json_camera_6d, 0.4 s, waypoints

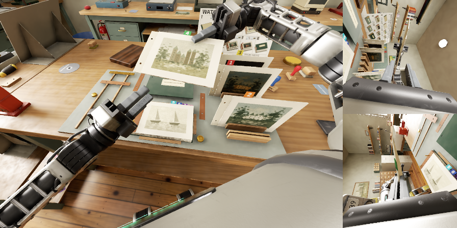R 76 -225 375, -88 47 -6, 10 32 94, 3. L -68 -51 327, 68 -70 21, -10 -38 -92, 30. Base. Head -20 52. Camera 434, 0 -62 -79
{"right": {"position": [0.076, -0.225, 0.375], "rotation": [-0.461, -0.825, 0.328, 0.105, 0.316, 0.943], "gripper": 0.003}, "left": {"position": [-0.068, -0.051, 0.327], "rotation": [-0.724, -0.609, 0.324, -0.096, -0.376, -0.922], "gripper": 0.030}, "base": [0.000, 0.000, 0.000], "head": [-0.350, 0.907]}

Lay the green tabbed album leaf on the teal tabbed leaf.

{"right": {"position": [0.070, -0.224, 0.380], "rotation": [-0.448, -0.813, 0.372, 0.096, 0.370, 0.924], "gripper": 0.000}, "left": {"position": [-0.038, -0.081, 0.337], "rotation": [-0.724, -0.609, 0.324, -0.096, -0.376, -0.922], "gripper": 0.030}, "base": [0.000, 0.000, 0.000], "head": [-0.349, 0.906]}
